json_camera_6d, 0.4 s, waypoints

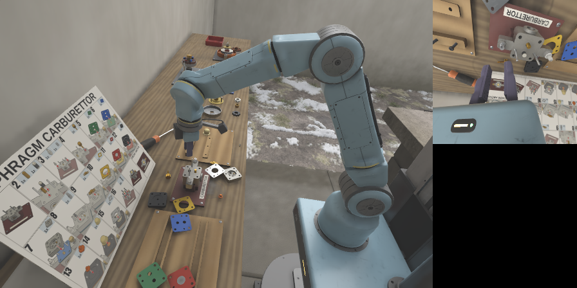R -80 21 743, -9 79 60, 31 60 -74, 24. Camera 579, 8 -79 -60
{"arm": {"position": [-0.080, 0.021, 0.743], "rotation": [0.947, -0.124, 0.298, 0.311, 0.596, -0.740], "gripper": 0.024}}

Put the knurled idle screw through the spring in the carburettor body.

{"arm": {"position": [-0.100, 0.029, 0.748], "rotation": [0.689, -0.389, 0.612, 0.720, 0.467, -0.513], "gripper": 0.024}}
